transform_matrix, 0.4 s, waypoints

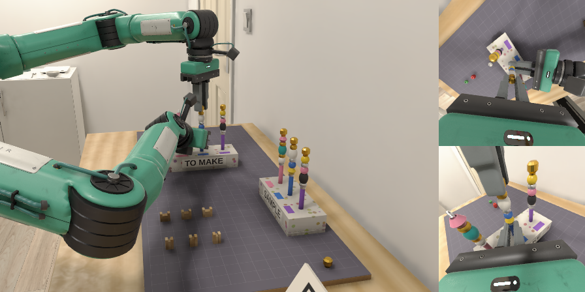R 653 141 84, 51 76 -41, 83 -56 -1, 8. L 653 143 182, 0 0 -100, -70 -71 0, 15. Base. Camera 497 -869 450, 19 92 -35, 98 -20 0
right matrix: 0.233 0.828 0.509 0.653 0.332 -0.560 0.759 0.141 0.914 -0.008 -0.406 0.084; gripper: 0.008
left matrix: 0.712 -0.702 -0.001 0.653 -0.702 -0.712 0.004 0.143 -0.003 -0.003 -1.000 0.182; gripper: 0.015
base: 0.000 0.000 0.000

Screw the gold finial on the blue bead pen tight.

right matrix: 0.233 0.827 0.512 0.652 0.330 -0.563 0.758 0.141 0.915 -0.007 -0.404 0.084; gripper: 0.000
left matrix: 0.988 -0.154 -0.001 0.653 -0.154 -0.988 -0.002 0.143 -0.001 0.002 -1.000 0.182; gripper: 0.030
